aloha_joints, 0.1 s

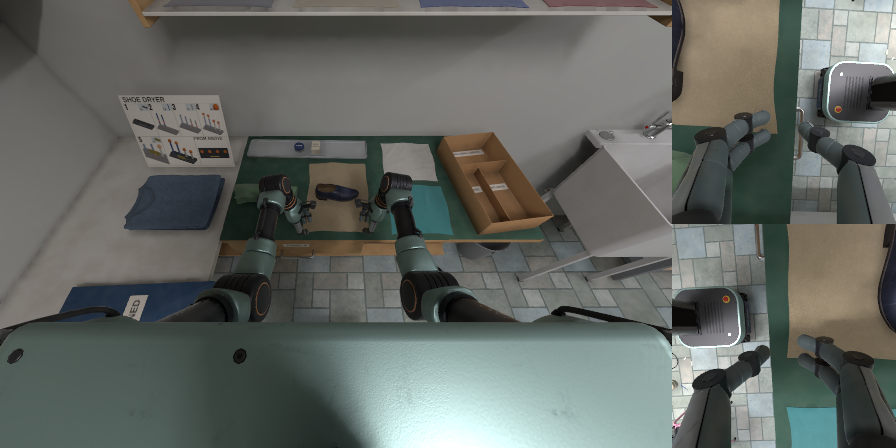R joints 23 -8 67 9 -89 3, 536 -108 80, 0 28 -96, 100 0 0, 30, tips 0 -24 146, 12 23 147, -12 23 146. L joints 21 -8 69 8 -90 3, 531 111 80, 0 -27 -96, -100 0 0, 30, tips 0 24 146, 12 -23 147, -12 -23 147. Torso joints 889. Base. Head 0 60. Camera 121 0 813, 49 0 -87, 0 -100 0
[0.374, -0.138, 1.205, 0.144, -1.569, 0.048, 0.24, 0.000, 0.024, 0.146, 0.012, -0.023, 0.147, -0.012, -0.023, 0.147, 0.393, -0.139, 1.176, 0.150, -1.559, 0.049, 0.24, 0.000, -0.024, 0.146, 0.012, 0.023, 0.147, -0.012, 0.023, 0.146, 0.889, 0.000, 0.000, 0.000, 0.000, 1.052]

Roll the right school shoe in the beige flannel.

[0.462, -0.167, 1.021, 0.056, -1.471, 0.067, 0.24, 0.000, 0.024, 0.146, 0.012, -0.023, 0.147, -0.012, -0.023, 0.147, 0.475, -0.173, 1.002, 0.051, -1.457, 0.074, 0.23, 0.000, -0.024, 0.146, 0.012, 0.023, 0.147, -0.012, 0.023, 0.146, 0.889, 0.000, 0.000, 0.000, -0.002, 1.052]
